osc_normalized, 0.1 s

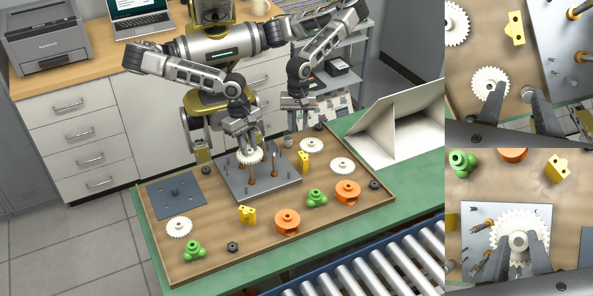R 502 -32 178, 23 9 -97, 36 -93 0, 24. L 396 167 124, 14 -6 -99, -39 -92 0, 35. Base. Camera 1457 -288 1065, -74 14 -66, 26 96 -9

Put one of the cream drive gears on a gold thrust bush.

[0.000, 0.000, 0.000, 0.000, 0.000, 0.000, 0.75, -0.015, 0.089, -0.066, 0.006, 0.046, 0.092, 0.36, 0.000, 0.000, 0.000]
